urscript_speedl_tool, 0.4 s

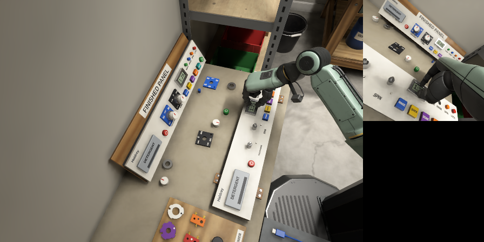R 198 731 501, 0 100 0, -93 0 37, 3, tips 19 40 149, 22 71 151, 8 52 90, -13 48 80. Camera 1646, -9 85 51, 99 10 0

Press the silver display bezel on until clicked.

speedl(in_tool([-0.001, 0.001, 0.031, 0.00, 0.00, 0.00]), a=5)
rq_move(249)
set_thumb([0.000, 0.000, 0.000])
set_index([0.000, 0.000, 0.000])
set_middle([0.000, 0.000, 0.000])
set_ring([0.000, 0.000, 0.000])
